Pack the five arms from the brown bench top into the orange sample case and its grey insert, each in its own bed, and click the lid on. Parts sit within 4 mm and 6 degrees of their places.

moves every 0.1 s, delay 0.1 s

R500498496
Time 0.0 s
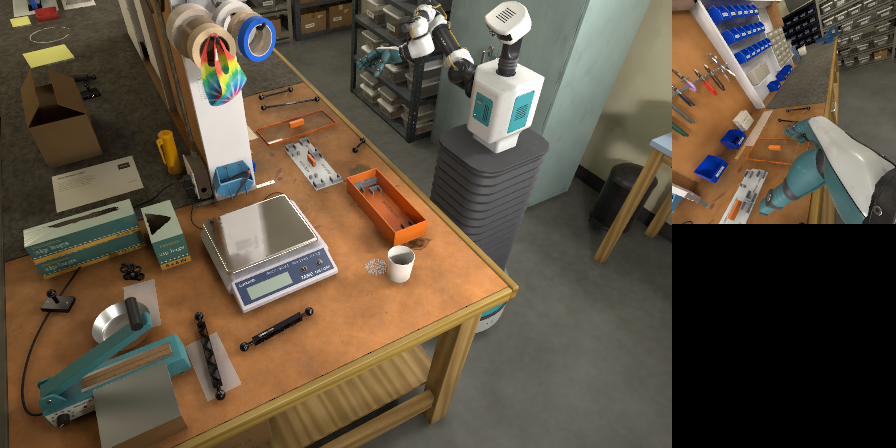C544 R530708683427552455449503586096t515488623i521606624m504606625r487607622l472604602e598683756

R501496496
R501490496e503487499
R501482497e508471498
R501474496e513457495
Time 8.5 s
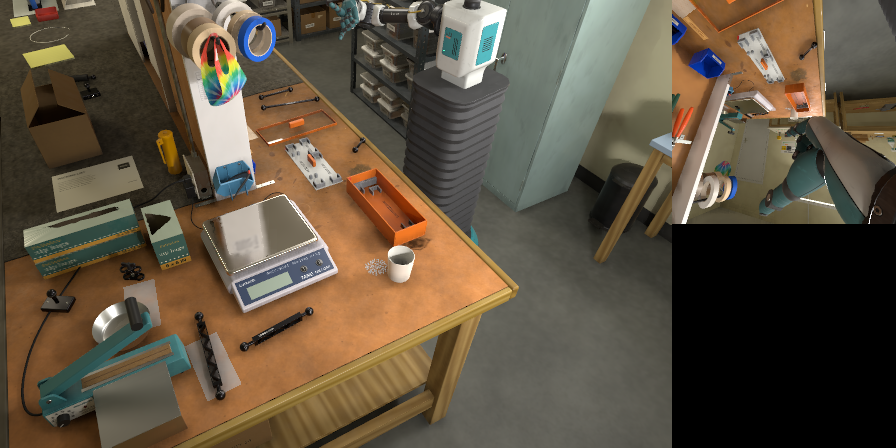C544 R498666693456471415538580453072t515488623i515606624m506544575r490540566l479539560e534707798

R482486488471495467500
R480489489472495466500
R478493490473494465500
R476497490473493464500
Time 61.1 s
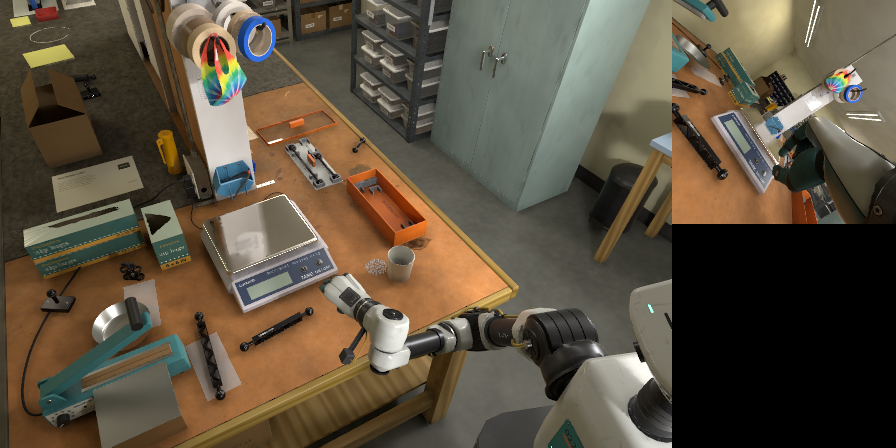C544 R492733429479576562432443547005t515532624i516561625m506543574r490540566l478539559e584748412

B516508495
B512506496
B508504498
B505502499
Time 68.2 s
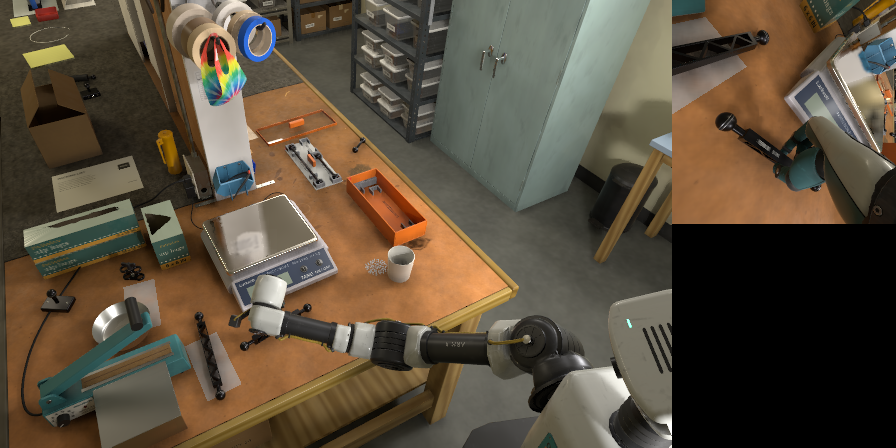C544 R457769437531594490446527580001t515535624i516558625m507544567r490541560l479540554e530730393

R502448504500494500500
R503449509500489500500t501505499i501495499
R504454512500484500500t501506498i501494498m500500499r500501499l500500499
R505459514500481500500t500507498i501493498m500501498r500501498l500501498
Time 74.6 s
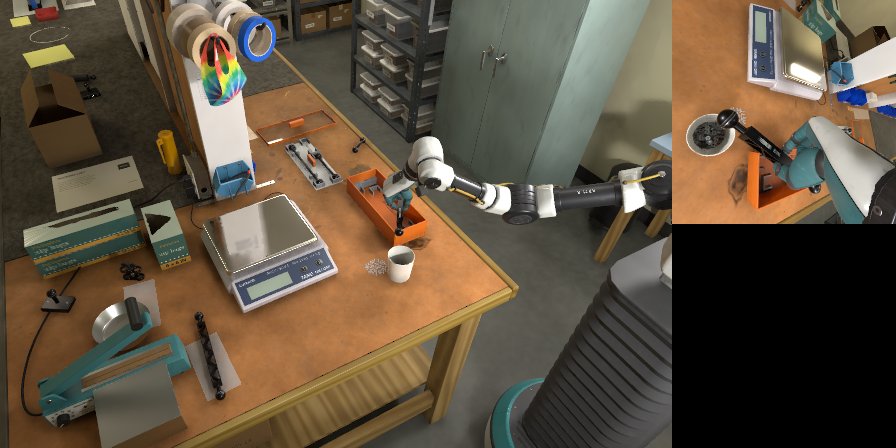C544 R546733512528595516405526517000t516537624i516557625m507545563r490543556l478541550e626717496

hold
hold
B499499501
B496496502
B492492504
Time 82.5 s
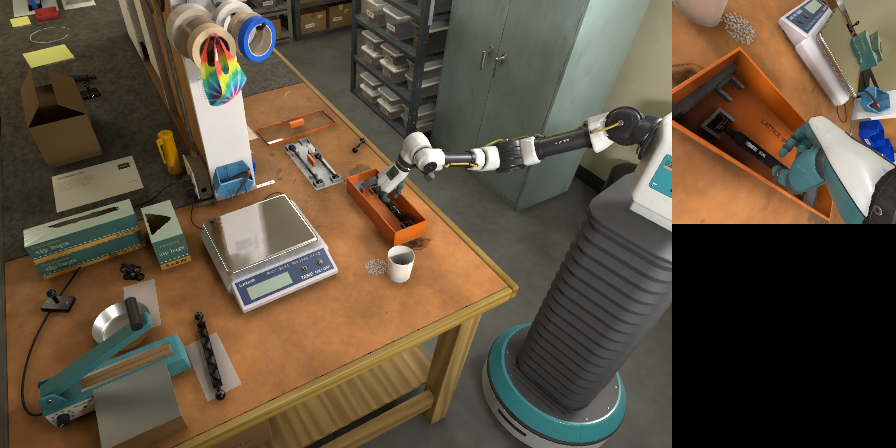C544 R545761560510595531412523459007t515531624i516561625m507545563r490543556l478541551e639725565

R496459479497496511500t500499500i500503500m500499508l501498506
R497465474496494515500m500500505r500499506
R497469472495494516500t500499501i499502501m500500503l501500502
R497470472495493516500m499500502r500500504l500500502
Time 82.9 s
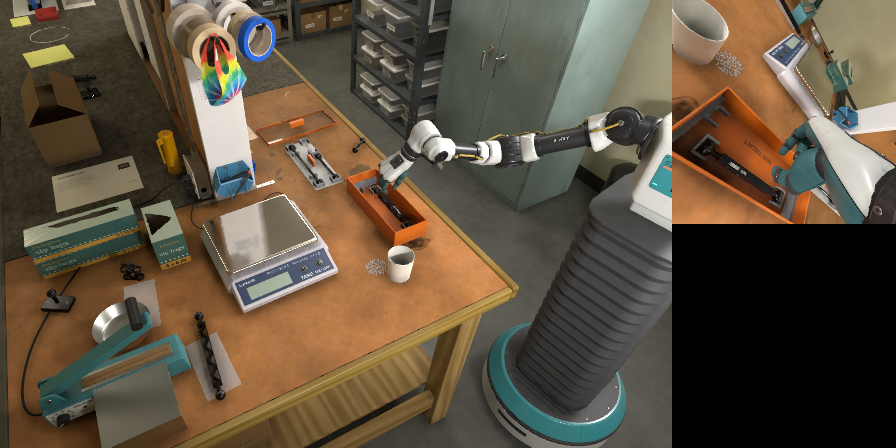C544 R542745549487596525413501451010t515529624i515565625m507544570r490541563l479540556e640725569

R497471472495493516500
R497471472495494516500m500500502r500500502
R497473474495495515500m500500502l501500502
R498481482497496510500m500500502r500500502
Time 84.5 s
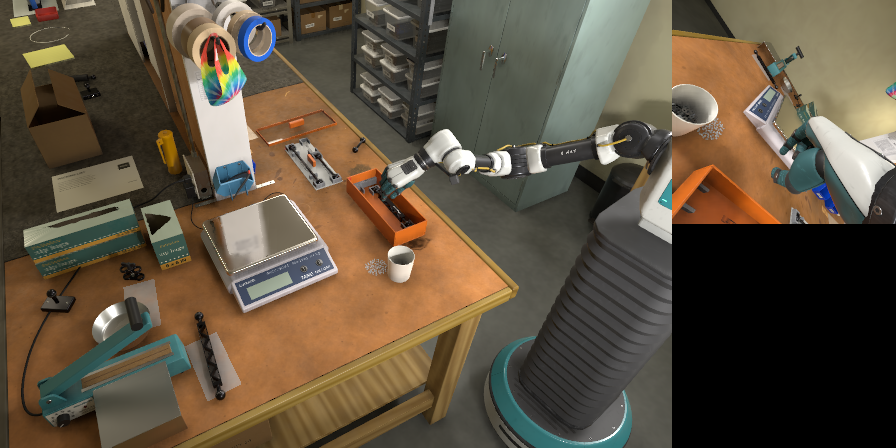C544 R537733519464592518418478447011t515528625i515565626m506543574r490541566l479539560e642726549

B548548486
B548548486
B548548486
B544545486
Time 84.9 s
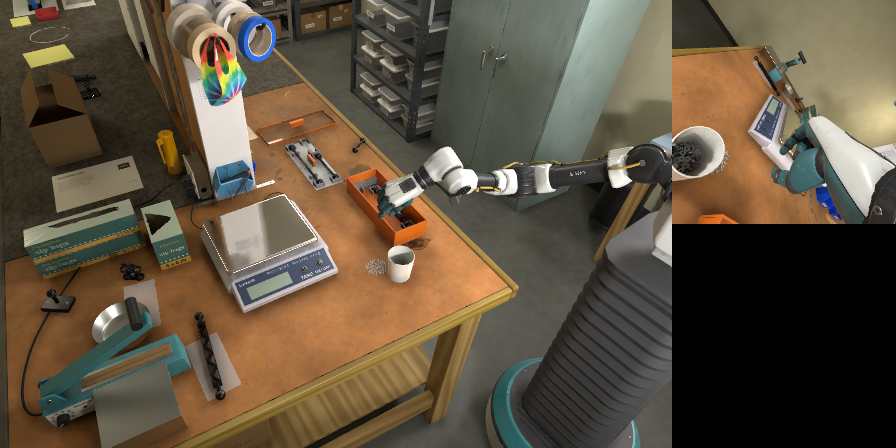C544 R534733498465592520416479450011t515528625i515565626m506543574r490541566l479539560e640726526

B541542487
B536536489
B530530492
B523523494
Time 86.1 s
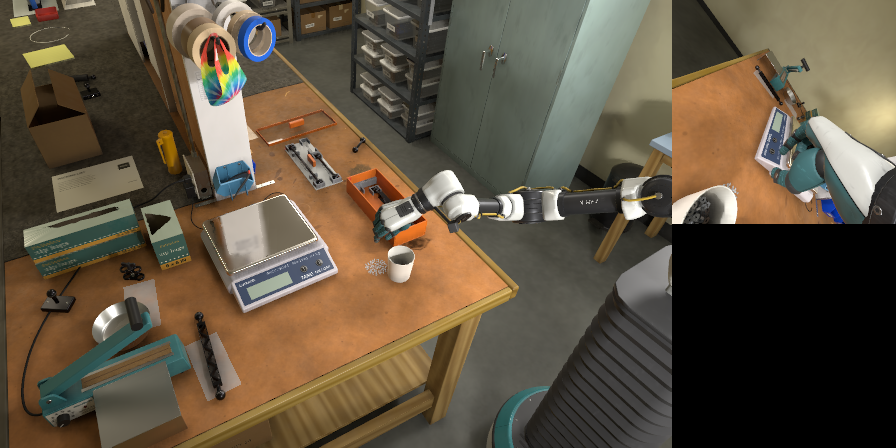C544 R530733479466592521414479454011t515528625i515565626m506543574r490541566l479539560e637726502

hold
hold
hold
hold
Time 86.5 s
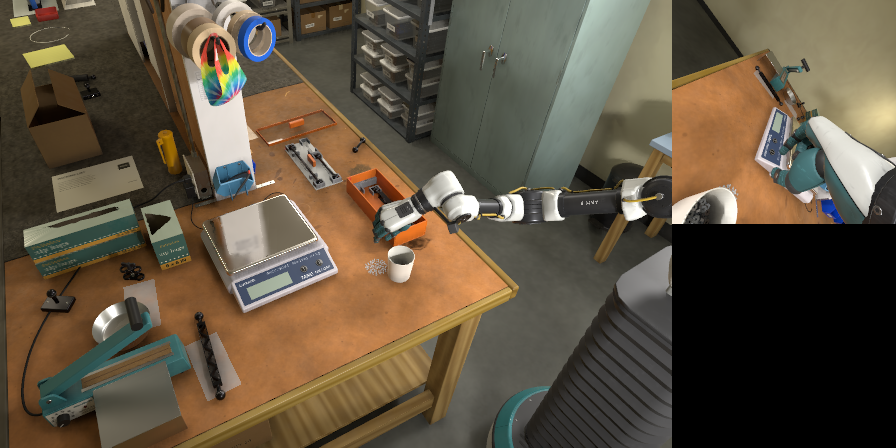C544 R530734480466592521414479454011t515528625i515565626m506543574r490541566l479539560e637726502

B501500500
B503501499
B507502498
B512502498
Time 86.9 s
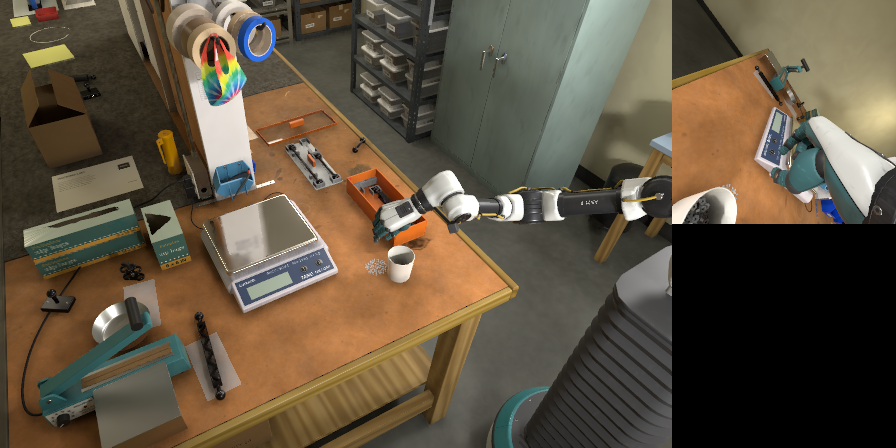C544 R530733479466592521414478454011t515528625i515565626m506543574r490541566l479539560e636726501

B516503497
B520504496
B524505495
B527506494
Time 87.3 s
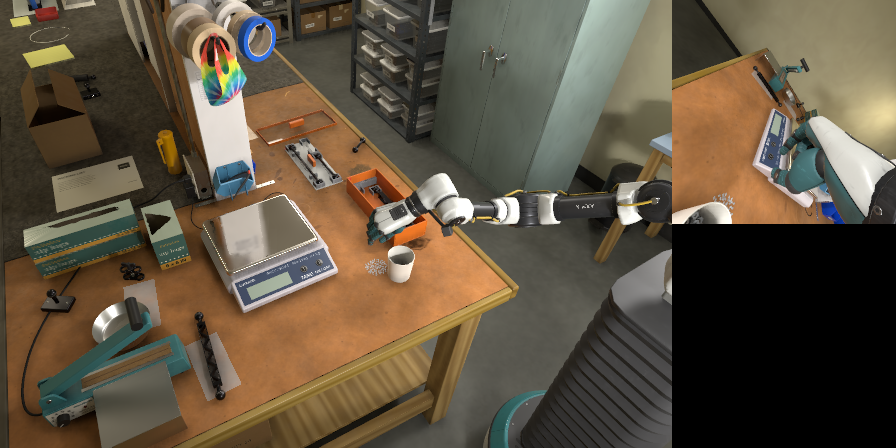C544 R524733476466592521413478455011t515528625i515565626m506543574r490541566l479539560e631726497

B530506493
B534507492
B537507492
B540508491
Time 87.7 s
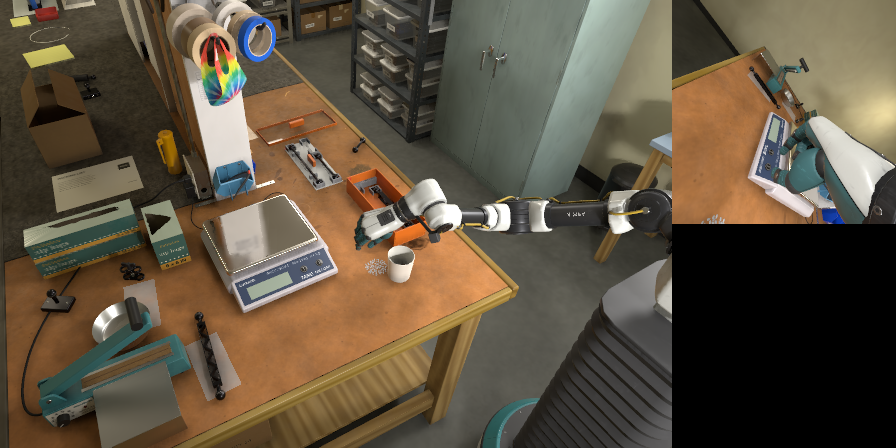C544 R515733471467592522412479457011t515528625i515565626m506543574r490541566l479539560e622726489

B544509490
B545509490
B547509490
B549510489
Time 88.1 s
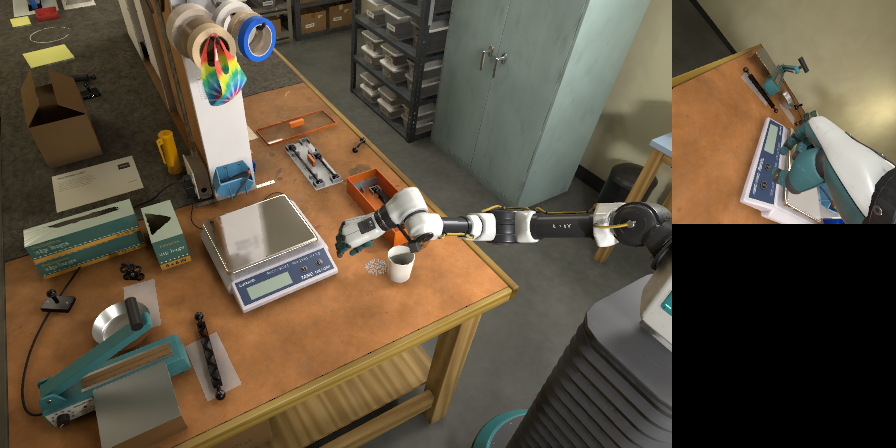C544 R501733464467592523411479459011t515528625i515565626m506543574r490541566l479539560e609726479

B551510489
B552510488
B553511488
B553511488
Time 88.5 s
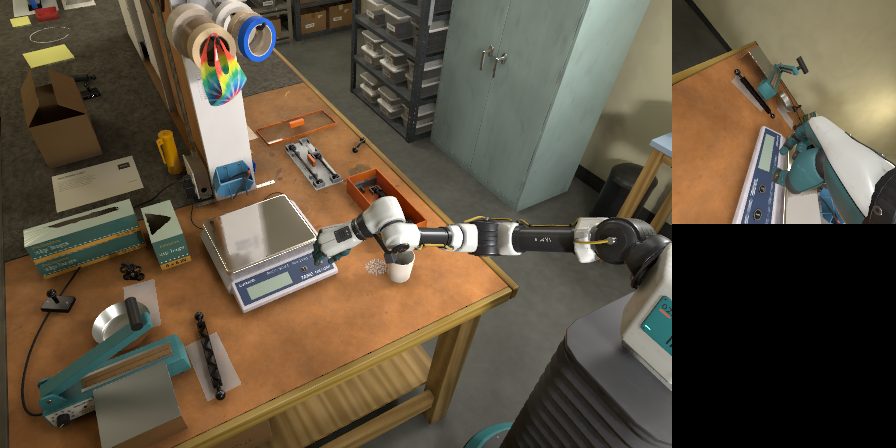C544 R486734457468592524410479462011t515528625i515565626m506543574r490541566l479539560e595726468

B554511488
B553510489
B553510489
B552510488
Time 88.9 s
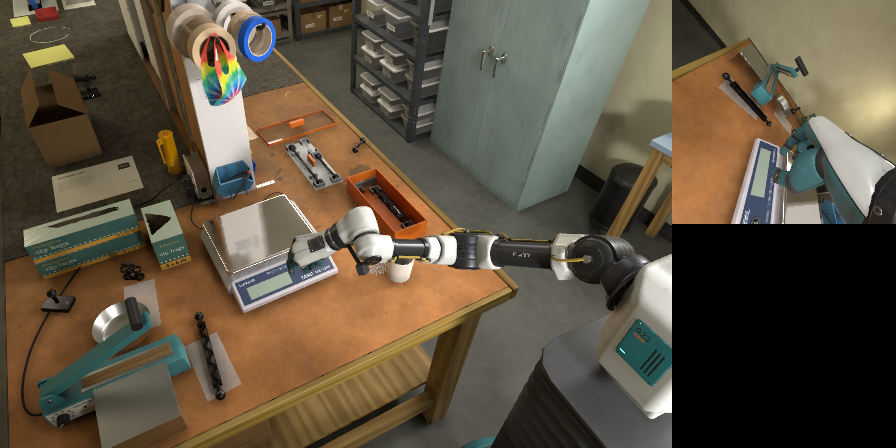C544 R470733449469592525409479465011t515528625i515565626m506543574r490541566l479539560e579726457

B551510488
B549510489
B548510490
B545509490
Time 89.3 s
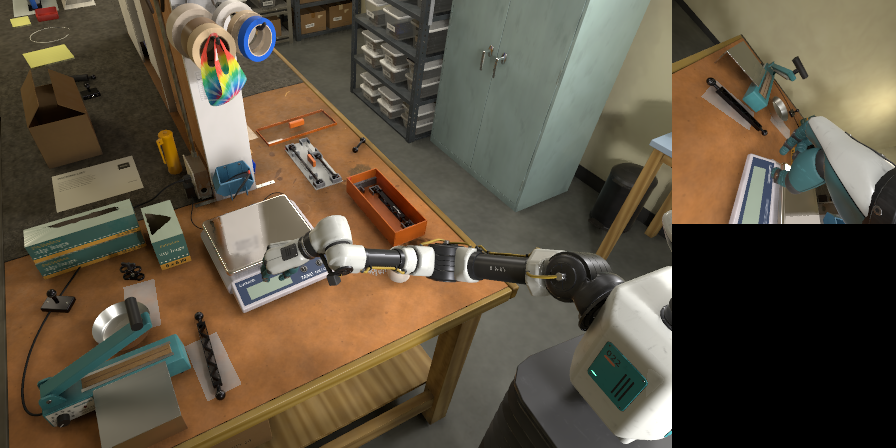C544 R455734443470592526407479469011t515528625i515565626m506543574r490541566l479539560e564726448

B543508491
B541508491
B537508492
B534507492
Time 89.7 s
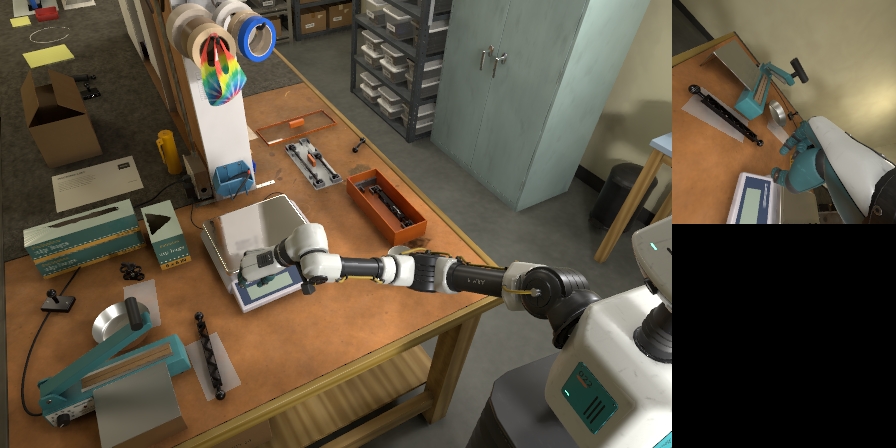C544 R441734438471592527407479471011t515528625i515565626m506543574r490541566l479539560e552726440

B531506493
B528506494
B524505495
B520504495
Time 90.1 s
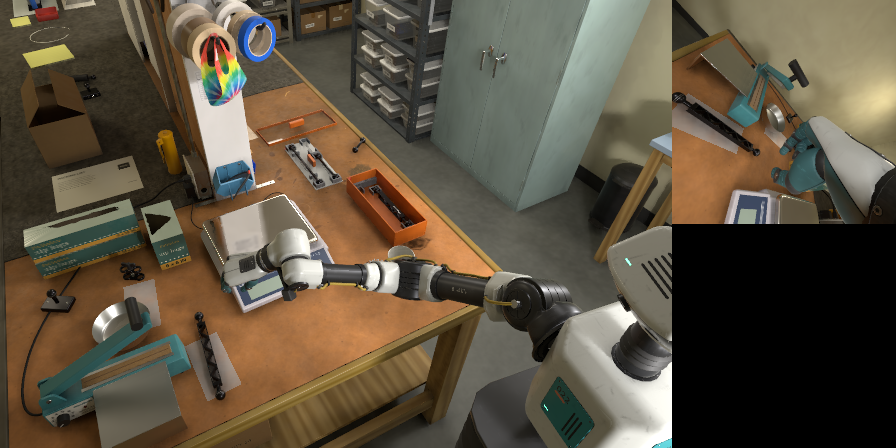C544 R433734435471592528406479473011t515528625i515565626m506543574r490541566l479539560e543726435

B516503496
B512502497
B507502499
hold
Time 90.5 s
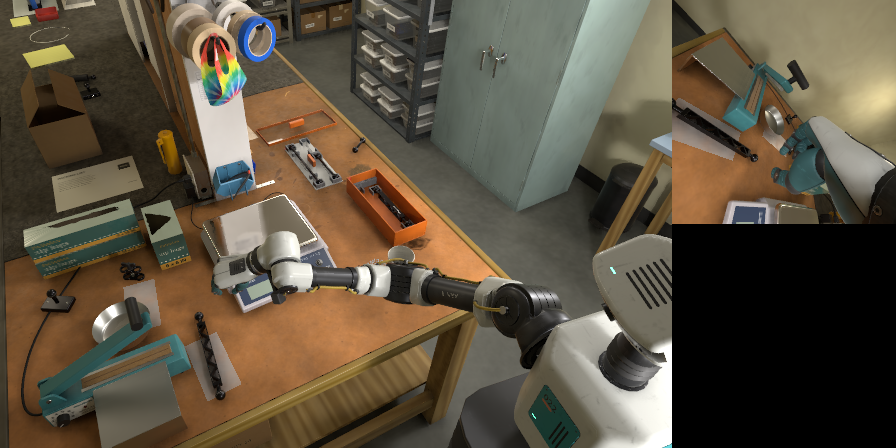C544 R429734434471592528406479474011t515528625i515565626m506543574r490541566l479539560e539726433

hold
hold
hold
hold
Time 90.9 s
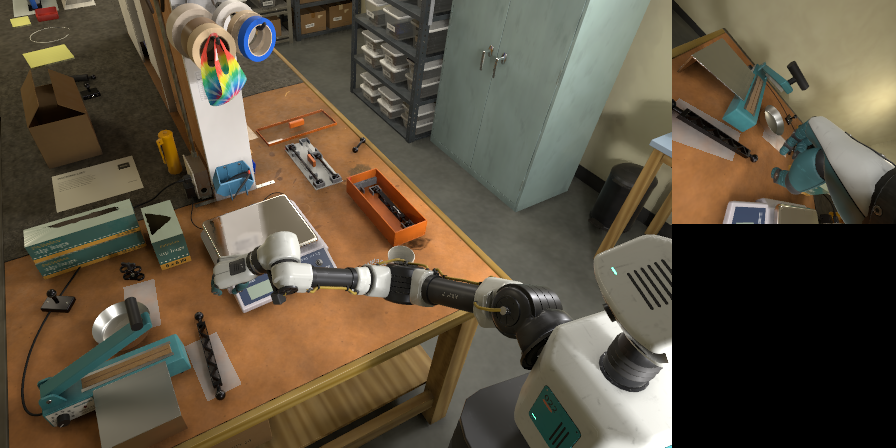C544 R430733434471592528406479473011t515528625i515565626m506543574r490541566l479539560e539726433

hold
hold
hold
hold
R492512489497497500500t500495500i500505500
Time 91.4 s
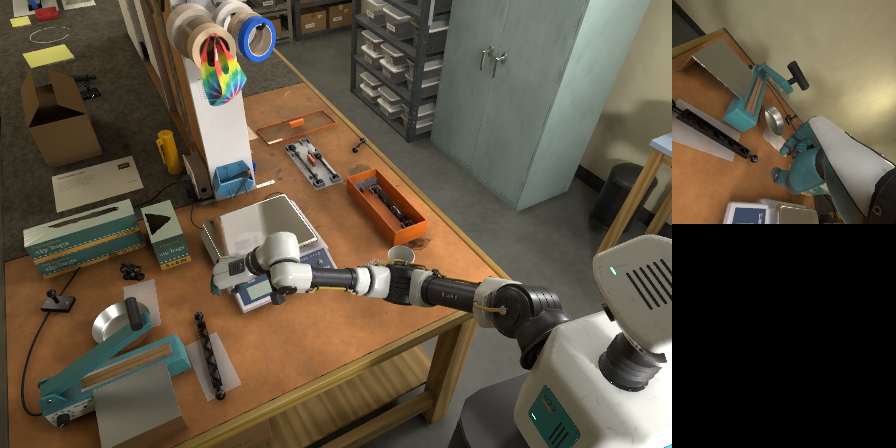C544 R430734434471592528406479474011t515528625i515565626m506543574r490541566l479539560e539726432

R481526479495494499500
R475535472494492499500
R474534472494493500500
R475534473493493500500
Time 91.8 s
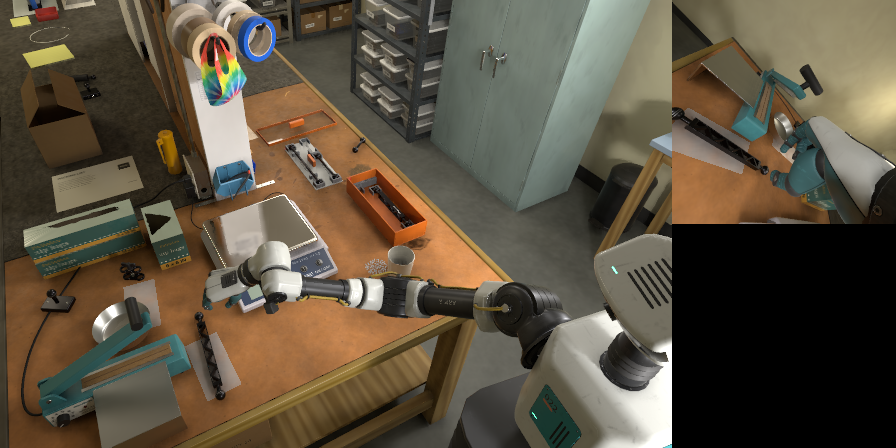C544 R422745426471594519408478467018t515524625i515570626m506543574r490541566l479539560e532731420

R478531475494493499500
R487518484496495500500
R497506493
R502498499500500501500
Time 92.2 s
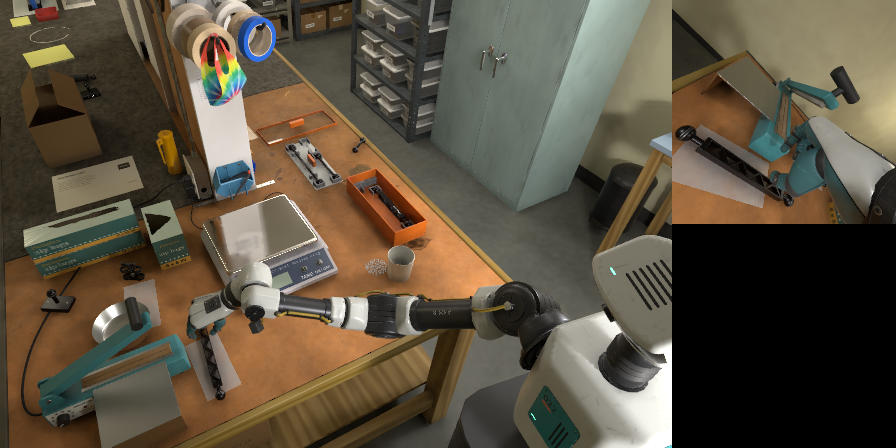C544 R414756417470595510411476462018t515523625i515570626m506543574r490541566l479539560e527731412

hold
hold
R501510499
R501523499
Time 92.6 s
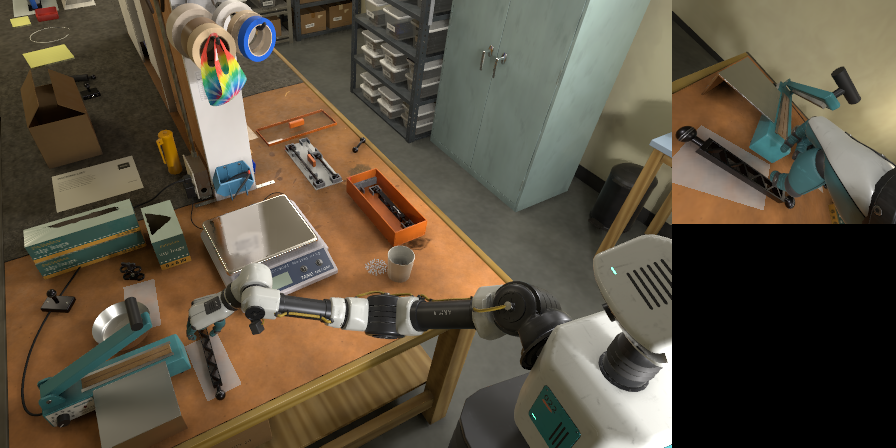C544 R414756417470595510411476462018t515523625i515570626m506543574r490541566l479539560e527731412

R502532499
R502531500
R502526500
R502519499
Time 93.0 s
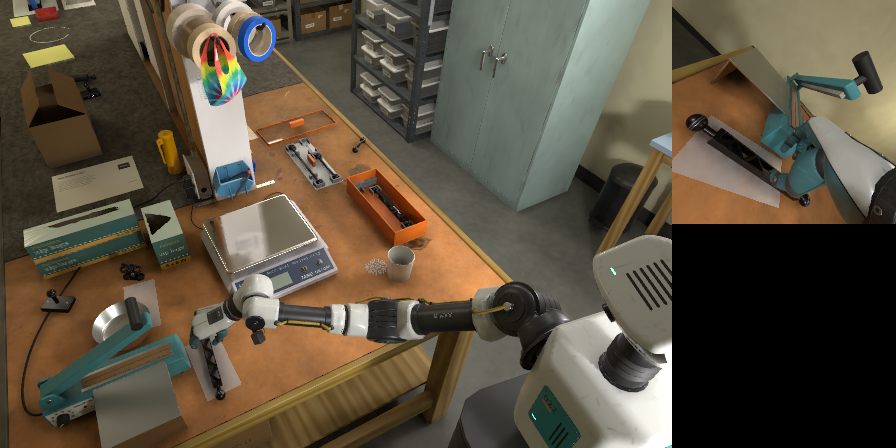C544 R414769417470595510411476462018t515523625i515570626m506543574r490541566l479539560e528734409

R502514499
R502511499
R501505499
hold
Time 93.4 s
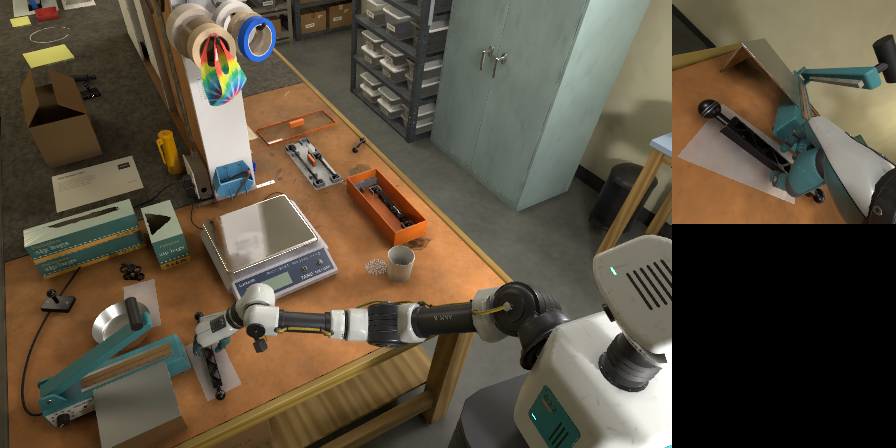C544 R414775417470595510411476462018t515523625i515570626m506543574r490541566l479539560e528734408

hold
Rt500507500i500493500
hold
R502498499t500507500i500493500
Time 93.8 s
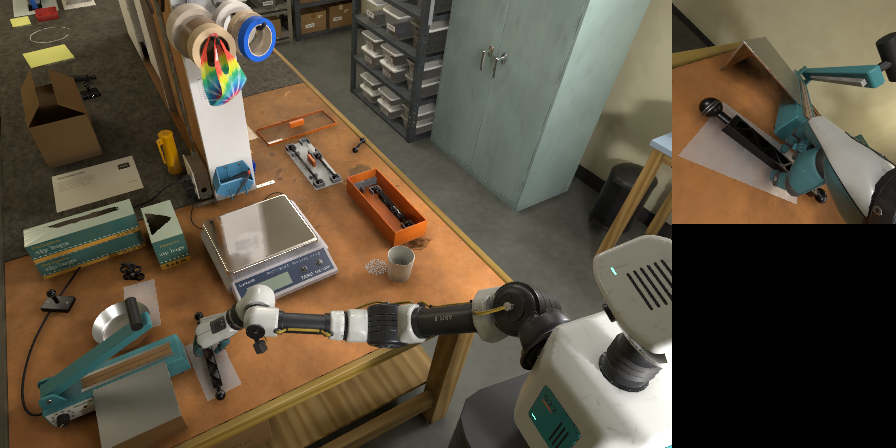C544 R414775417470595510411476462012t515528625i515566626m506543574r490541566l479539560e528734408

Rt500501499i500495499
Rt501505498i501494498r500499499
Rt501510497i501490497m500500497r500500497l500500497
Rt501512497i501490497l501500497
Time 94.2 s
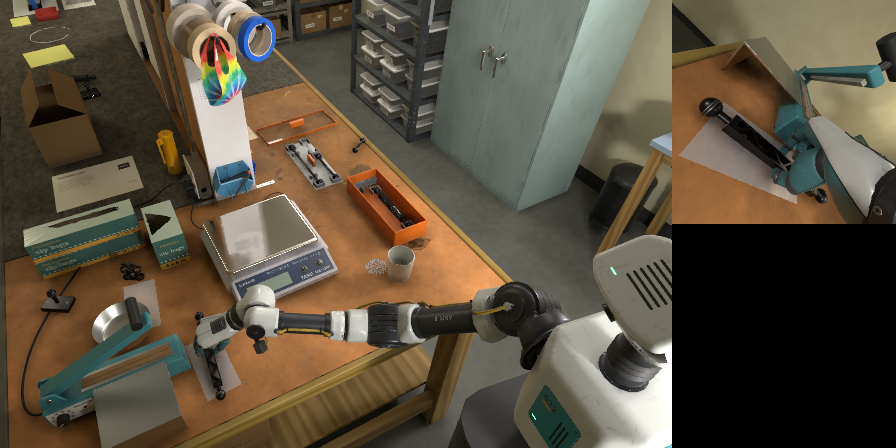C544 R414776417470595510411476462010t515528624i515563625m506543573r490540565l479539559e528734408

Rm500500497r500500497
Rm500500497r500500497l501501497
Rm500500497
Rm500500497r500500497l500500498
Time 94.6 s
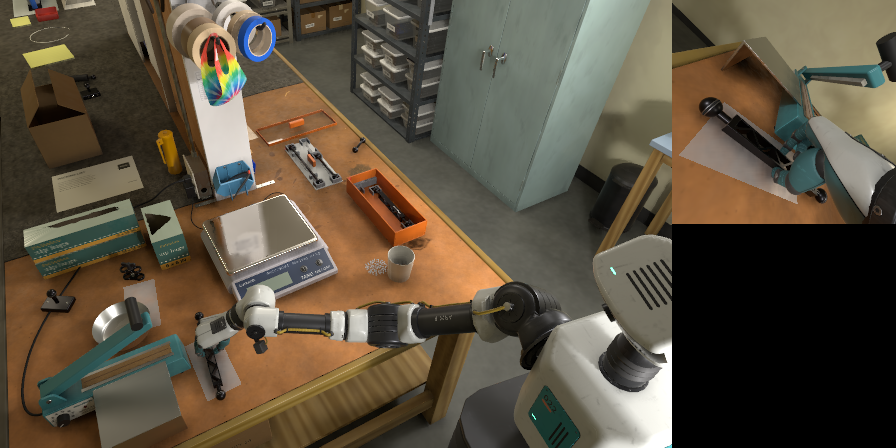C544 R414776417470595510411476462009t515529624i515562625m507544569r491541561l479540555e528734408

Rm500500497r500500497l500500498
hold
Rm500500497r499501497l500501498
R502497499
Rm500500497l500501498
hold
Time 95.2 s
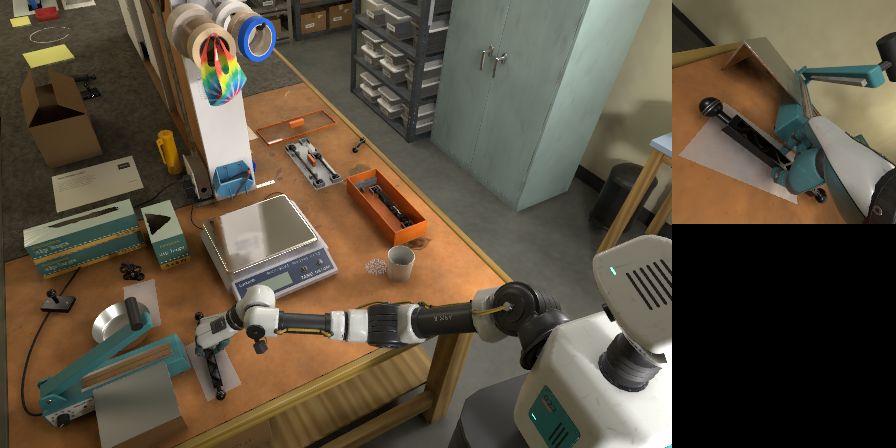C544 R414776417470595510411476462009t515529624i515563625m507544564r490541557l478541552e528735408

Rm500501498r500501499l500501499
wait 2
R501483499
R502468499
R505456498500501501500
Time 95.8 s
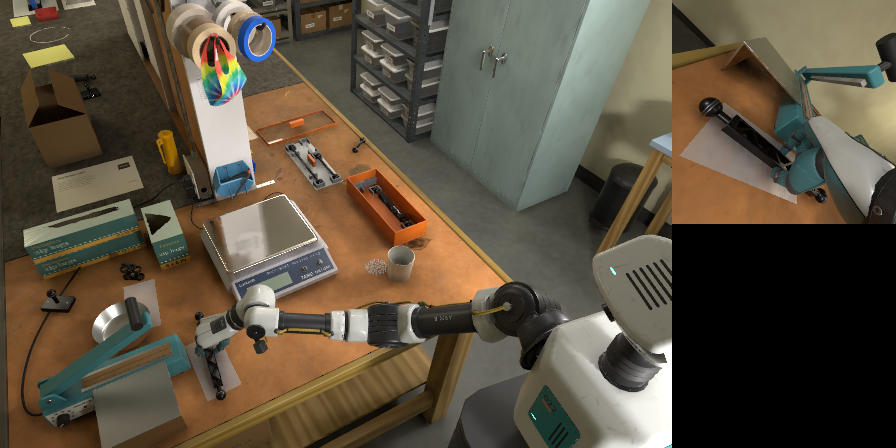C544 R414772417470595510411476462010t515529624i515563625m507545563r490542556l478542551e528734409

R511456497501501502500
R519465493501500505500
R528477490501500508500
R537485487501500510500
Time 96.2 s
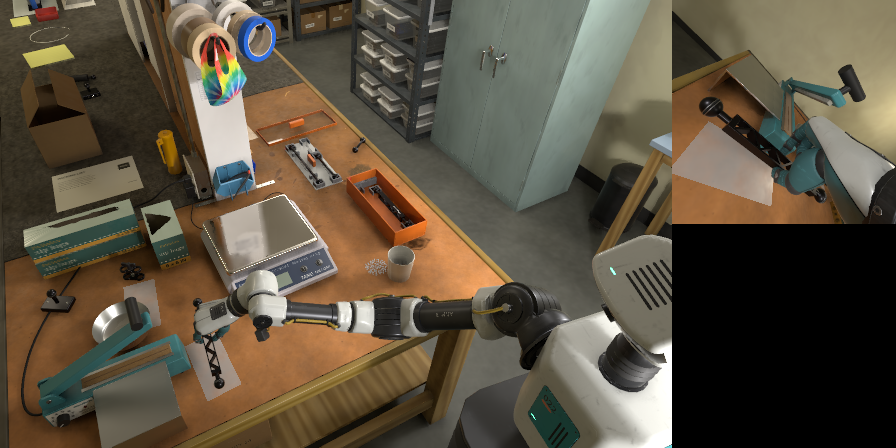C544 R419757416465593511412472462010t515529624i515563625m507545563r490542556l478542551e536737418

R541487485502500511500
R543488483502500512500
R543489482501499512500
R540490484501499511500
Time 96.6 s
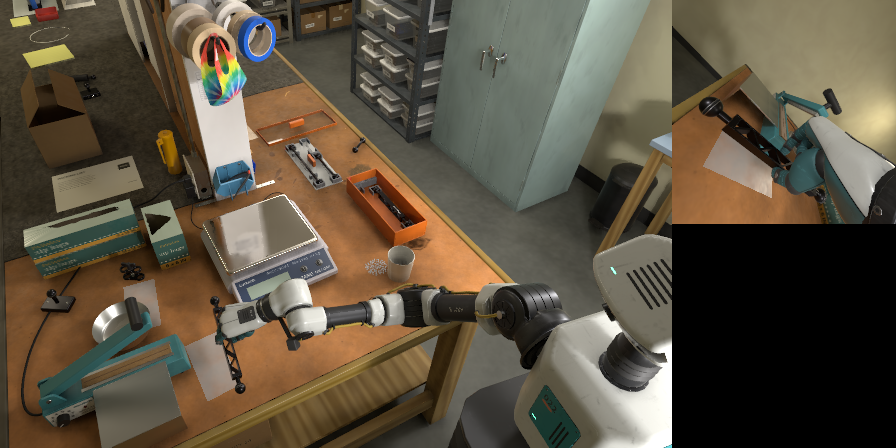C544 R435752410451586514417459462010t515529624i515563625m507545563r490542556l478542551e556740431

R536491486501500510500
R533492486502500510500
R530492487502500509500
R528493488501500508500
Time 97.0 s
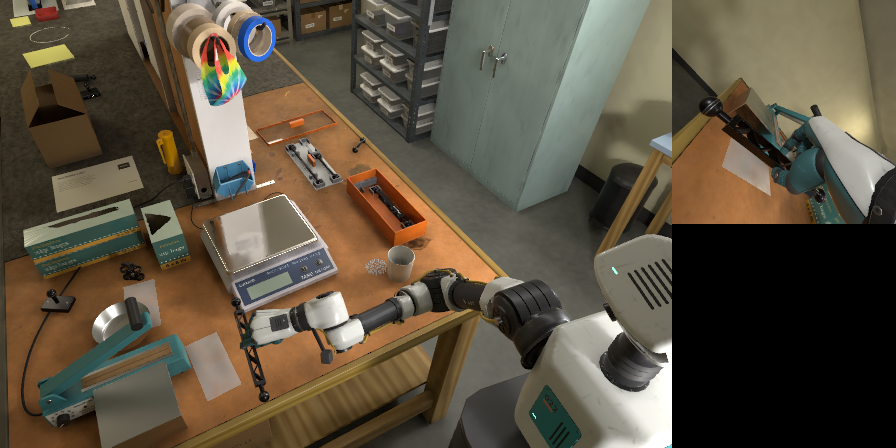C544 R449748404439578516424448461010t515529624i515562625m507545563r490542556l478542551e569737440

R525493489501499507500
R523494490501499507500
R521494490501500506500
R513496493
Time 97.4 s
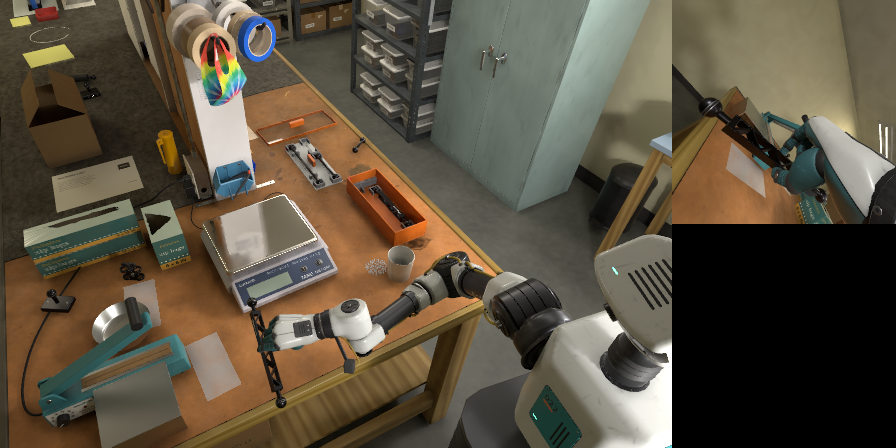C544 R460746400430570516431440459010t515529624i515562625m507545563r490542556l478542551e576729448

R504498496500500501500
hold
hold
hold
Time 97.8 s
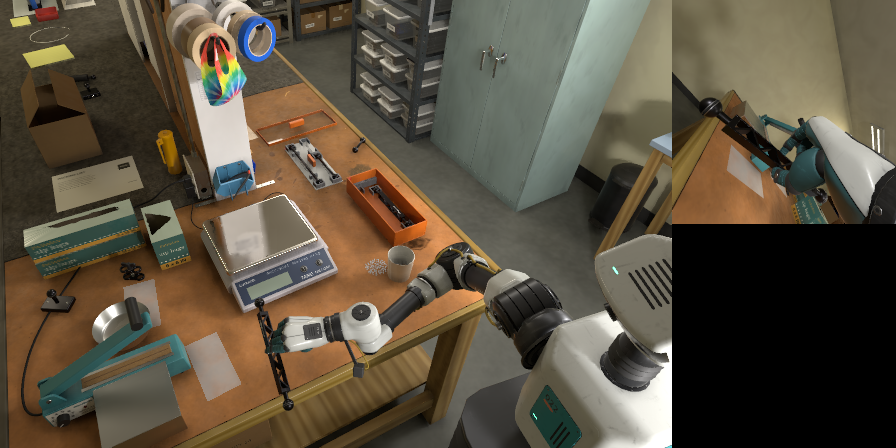C544 R461745400430569516431440459010t515529624i515562625m507545563r490542556l478542551e576728449

hold
hold
B497499500
B493499501
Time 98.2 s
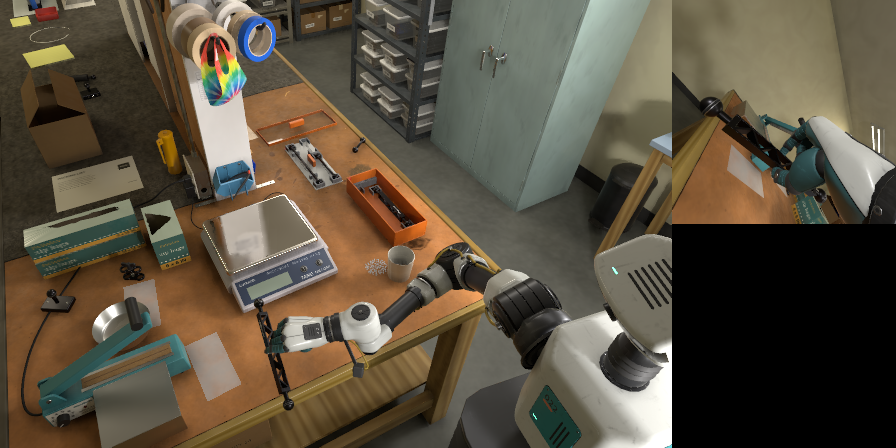C544 R461746400430569516431440459010t515529624i515562625m507545563r490542556l478542551e576728449

B488498502
B482496502
B476495503
B471494504
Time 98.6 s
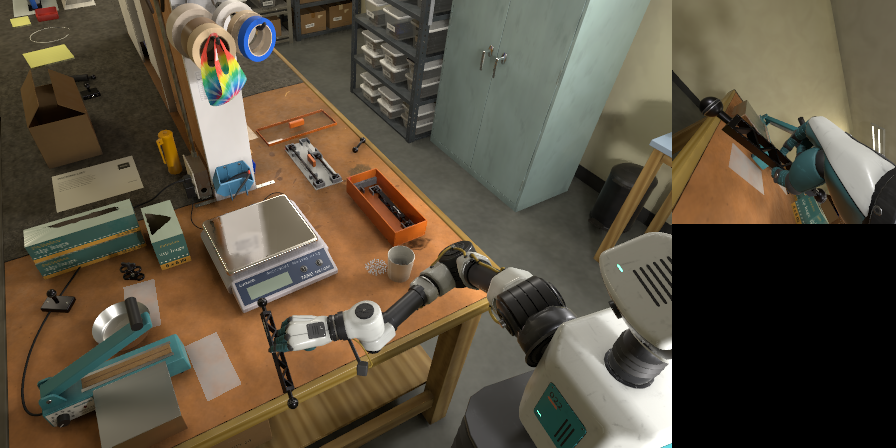C544 R465746401430569516431440459010t515529624i515562625m507545563r490542556l478542551e582728452

B467493504
B462492505
B458491505
B454490506
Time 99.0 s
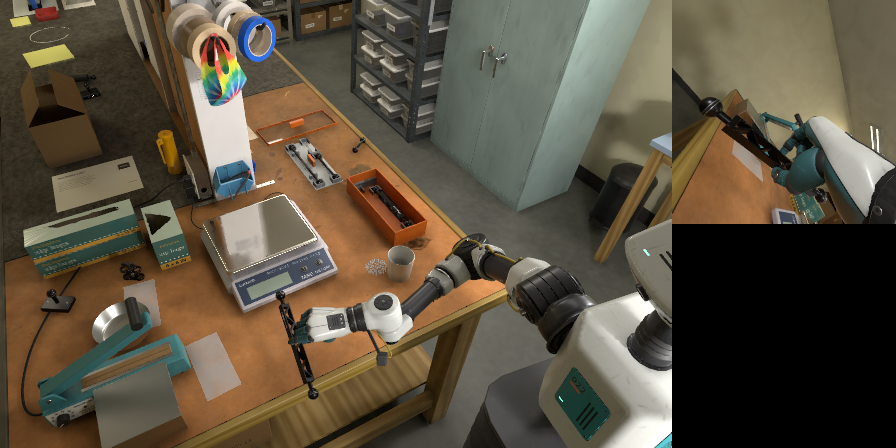C544 R478746407430569515432440458010t515529624i515562625m507545563r490542556l478542551e594728460

B451490506
B447489507
B444488507
B441487508
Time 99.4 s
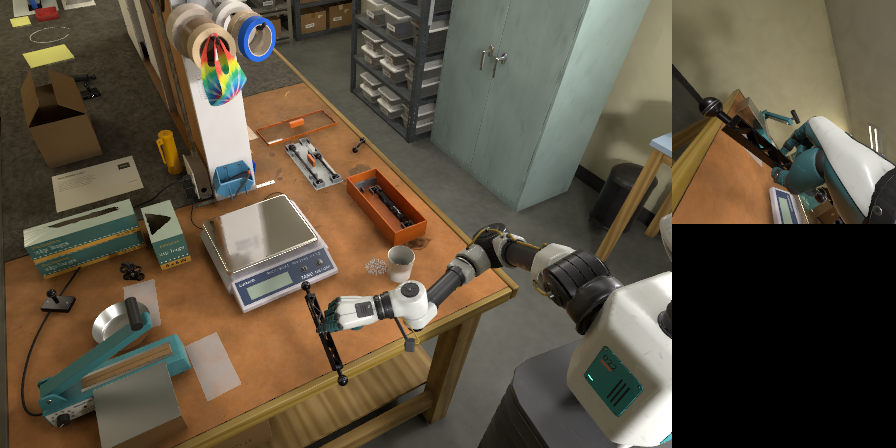C544 R496746416429569514433440457010t515529624i515562625m507545563r490542556l478542551e611728471

B439487508
B437487508
B436487508
B434486508
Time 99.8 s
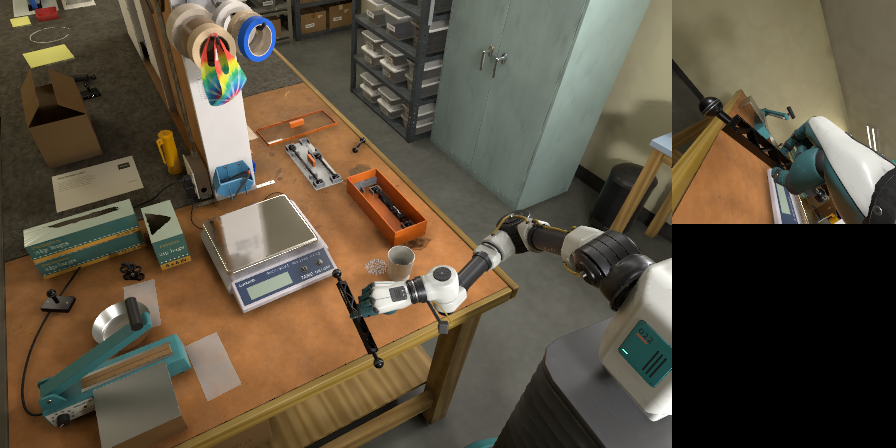C544 R517746427429569512434440455010t515529624i515562625m507545563r490542556l478542551e631728485

R500498497 B433486509
B433486509
B434486508
B434486508
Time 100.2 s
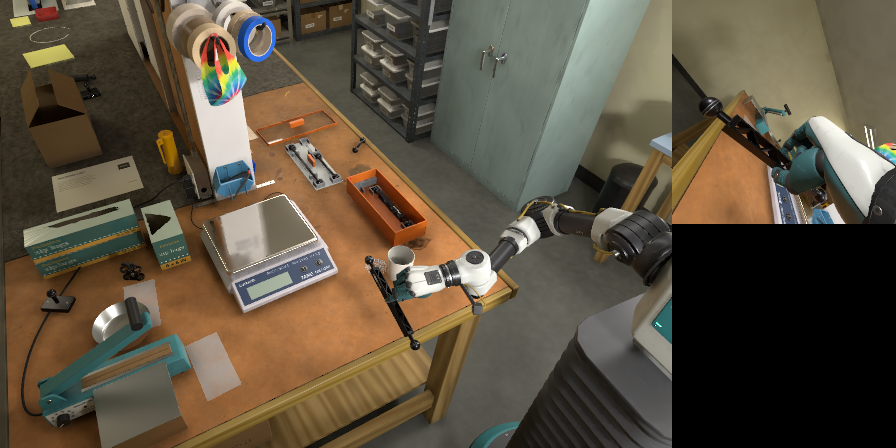C544 R540745439429569510435440454010t515529624i515562625m507545563r490542556l478542551e652728500

B435486509
B437487508
B439487508
B442487508
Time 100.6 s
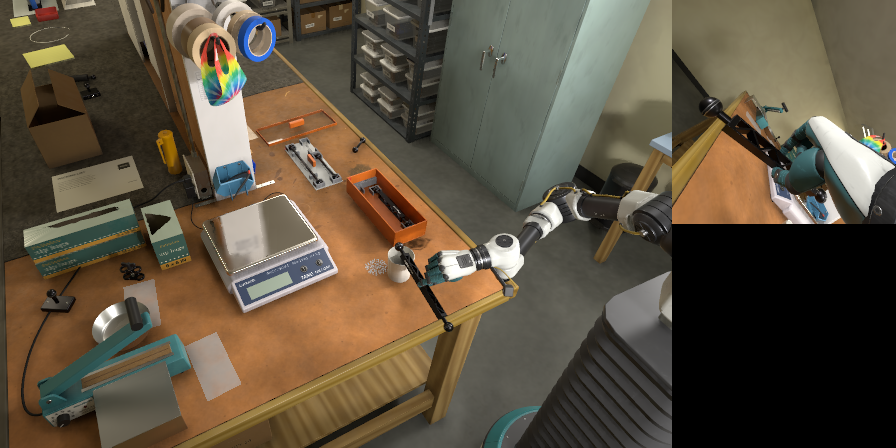C544 R561745452428569509436440452010t515529624i515562625m507545563r490542556l478542551e672728515

B444488507
B447489506
B452490506
B456491506
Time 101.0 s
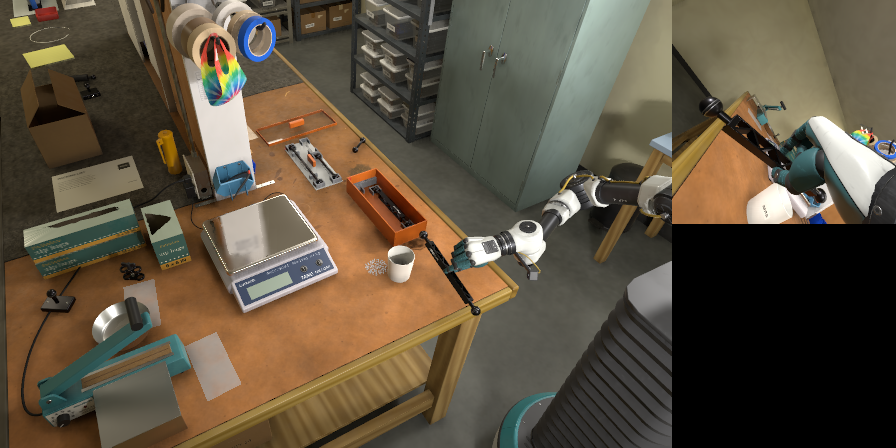C544 R580745463428569507437440451010t515529624i515562625m507545563r490542556l478542551e688728528

B459492505
B463492505
B468493504
B473494504
